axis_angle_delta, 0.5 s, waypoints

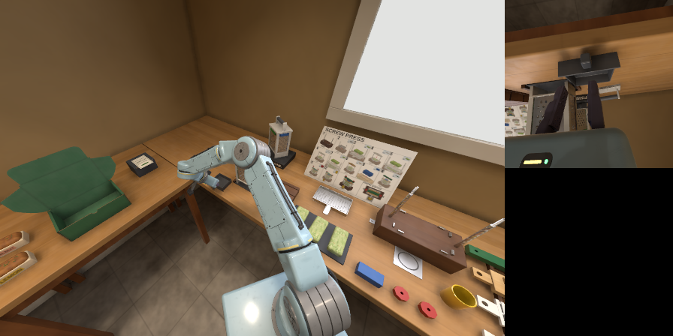R 675 181 70, 35 -41 -84, 75 66 -1, 33. Base. Head -17 41. Camera 20 159 706, 72 -22 -66, -30 -95 0

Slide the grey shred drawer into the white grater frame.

position: 0.6 1.3 -0.6; rotation: -0.02 -0.05 -1.00 2.5
base: 0.0 0.0 0.0
